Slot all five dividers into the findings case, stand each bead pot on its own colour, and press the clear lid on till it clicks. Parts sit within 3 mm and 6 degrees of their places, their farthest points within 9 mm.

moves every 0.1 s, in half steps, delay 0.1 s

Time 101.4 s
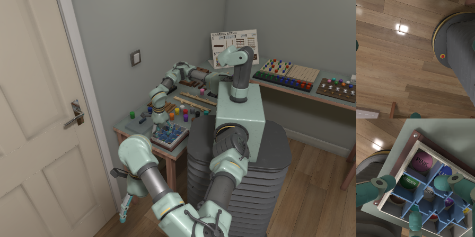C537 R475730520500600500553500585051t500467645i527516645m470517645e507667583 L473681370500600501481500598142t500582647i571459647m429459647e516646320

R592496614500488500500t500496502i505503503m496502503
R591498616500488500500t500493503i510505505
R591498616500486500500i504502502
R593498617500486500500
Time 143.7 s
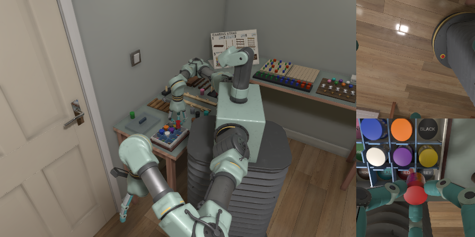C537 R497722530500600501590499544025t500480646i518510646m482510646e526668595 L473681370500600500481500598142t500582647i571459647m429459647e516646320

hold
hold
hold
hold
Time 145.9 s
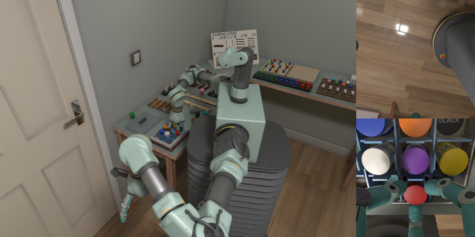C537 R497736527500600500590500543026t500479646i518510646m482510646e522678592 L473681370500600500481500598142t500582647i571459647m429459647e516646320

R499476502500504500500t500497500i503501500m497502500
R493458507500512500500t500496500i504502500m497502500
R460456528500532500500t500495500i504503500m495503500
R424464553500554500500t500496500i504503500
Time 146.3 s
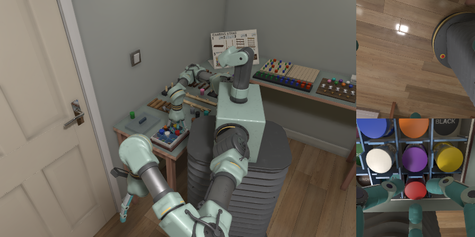C537 R496732527500600500592500540034t500475646i522512646m479512646e522676592 L473681370500600500481500598142t500582647i571459647m429459647e516646320

R394480574500570500500
R381490582500578500500
R376496586499580502500t500499500
R375498587500582500500
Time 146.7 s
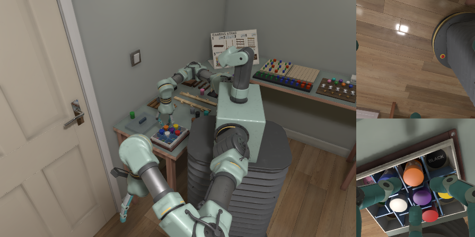C537 R477729540501600500600499497041t500472646i525514646m476514646e523673593 L473681370500600500481500598142t500582647i571459647m429459647e516646320

R374498589502582501500m499500500
R374498589502582501500
R375498587502582501500
R375498587502582501500
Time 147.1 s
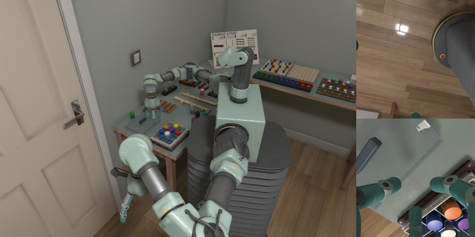C537 R459729553501600500591499458042t500471646i525514646m475514646e519673591 L473681370500600500481500598142t500582647i571459647m429459647e516646320

R375500587502582501500
R376500586502582501500
R385500580502576501500
R395502572503568502500
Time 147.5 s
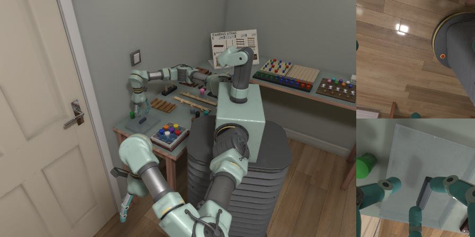C537 R436729568501600499558498419042t500471646i525514646m475514646e505673581 L473681370500600500481500598142t500582647i571459647m429459647e516646320

R415506559503556502500
R441518542503542502500
R466520526502528501500
hold
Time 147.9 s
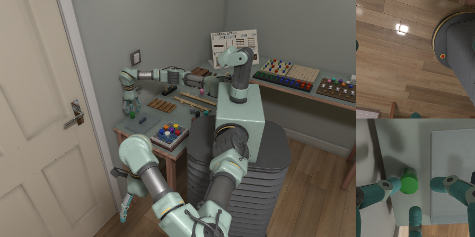C537 R424731576501600499534499406042t500471646i525514646m475514646e494672570 L473681370500600500481500598142t500582647i571459647m429459647e516646320

R496506507
R499500502502502501500
hold
R503498499
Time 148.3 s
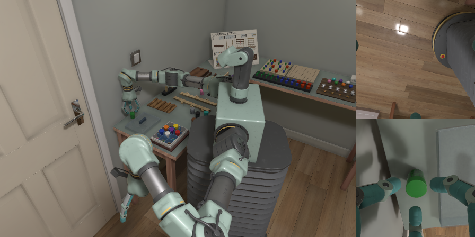C537 R423733577501600500532500405042t500471646i525514646m475514646e493672569 L473681370500600500481500598142t500582647i571459647m429459647e516646320

hold
R504500501
R506514499
R507526497499500502500
R505526496
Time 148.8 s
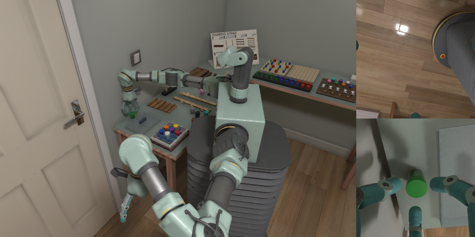C537 R423733577501600500532500405042t500471646i525514646m475514646e493672569 L473681370500600500481500598142t500582647i571459647m429459647e516646320

hold
R503504499
hold
hold
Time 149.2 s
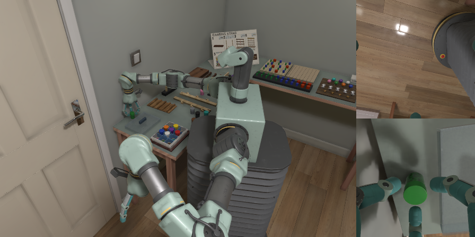C537 R423737577500600500532500405042t500471646i525514646m475514646e494675569 L473681370500600500481500598142t500582647i571459647m429459647e516646320

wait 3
R504496501
hold
hold
R504498501
hold
hold
Rt500508500i494497500m507497500
Rt500511500i491495500m510495500
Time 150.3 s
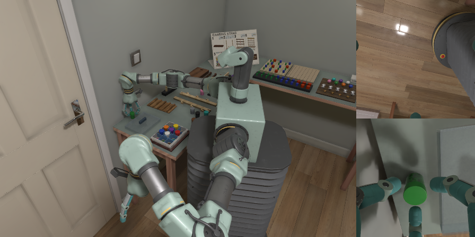C537 R423737577500600500532500405042t500471646i525514646m475514646e494675569 L473681370500600500481500598142t500582647i571459647m429459647e516646320

Rt500506500i496498500m504498500
Rt500504498i495497498m505497498
Rt500506497i492496497m508495496
Ri492495496m509494496
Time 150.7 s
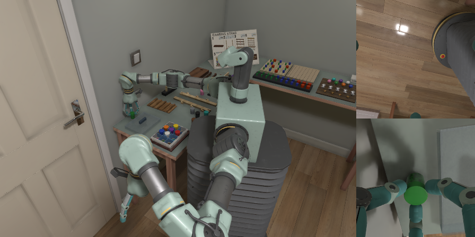C537 R423737577500600500532500405028t500479646i519511646m481512646e494675569 L473681370500600500481500598142t500582647i571459647m429459647e516646320

R503484499t500506498i492496497
R503464499t500504498i495497498m506496497
R509436494500498500500
R519410482500496500500
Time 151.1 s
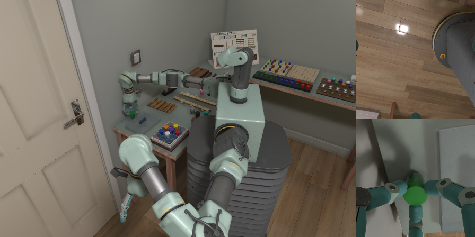C537 R423734577500600500532500405026t500479646i518510645m482511646e494672570 L473681370500600500481500598142t500582647i571459647m429459647e516646320

R538412461
R562438435500496500500
R582470413500494500500e552514549
R595490397500494500500t500506498i493496497m508495497
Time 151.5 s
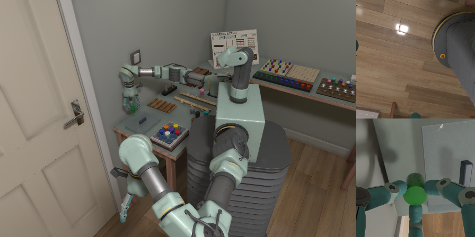C537 R428722572500600500533500406026t500479646i518510646m482511646e498668576 L473681370500600500481500598142t500582647i571459647m429459647e516646320

R602496390500494500500t500507497i492496496m509494496
R604498387498494499500i491496496
R605500385498494499500
R603498384498494499500
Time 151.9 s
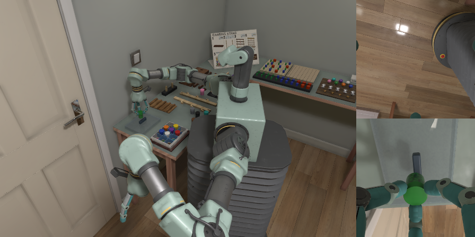C537 R445721552499600501537501407025t500480645i518510645m482510646e508673583 L473681370500600500481500598142t500582647i571459647m429459647e516646320

R603498384498494499500
R603498384498494499500
R602498385498494499500e482514481
R598500388498494499500e475514476
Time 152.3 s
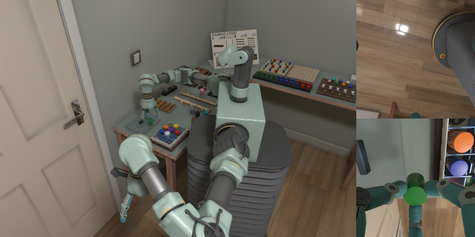C537 R459721536499600501540501408025t500480645i517510645m482510646e509676583 L473681370500600500481500598142t500582647i571459647m429459647e516646320

R590504401498494499500e471518468
R571510422e474520471
R549512448e481514478
R528508473t500504499i495497498m506496497
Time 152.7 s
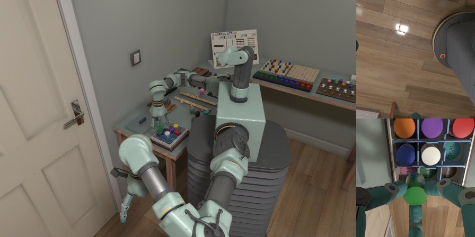C537 R473722519499600500543501410025t500480645i517510645m482510646e505678579 L473681370500600500481500598142t500582647i571459647m429459647e516646320

hold
hold
Ri495497498
hold
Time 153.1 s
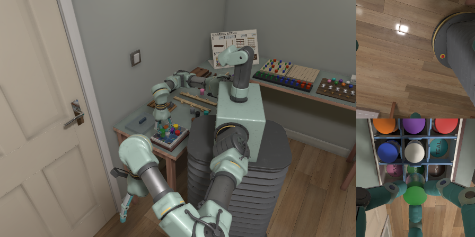C537 R476723515499600500543500410026t500479646i518510645m482510646e504679578 L473681370500600500481500598142t500582647i571459647m429459647e516646320

R502498501
hold
hold
R501500503
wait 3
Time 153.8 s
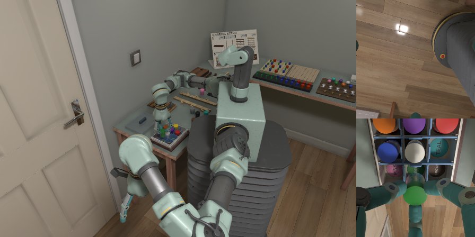C537 R476724515500600500543500410026t500479646i518510645m482510646e504680578 L473681370500600500481500598142t500582647i571459647m429459647e516646320

R502516501
R501536498502500501500
R503556499
R503560499
R502550501
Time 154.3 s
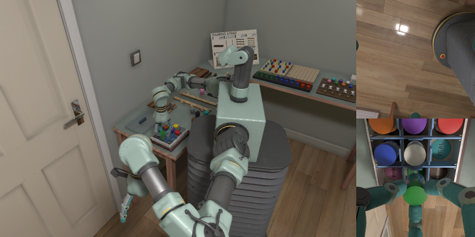C537 R476728515499600501543501410026t500479646i518510645m482510646e505682578 L473681370500600500481500598142t500582647i571459647m429459647e516646320

R502534501
R502518501
hold
hold
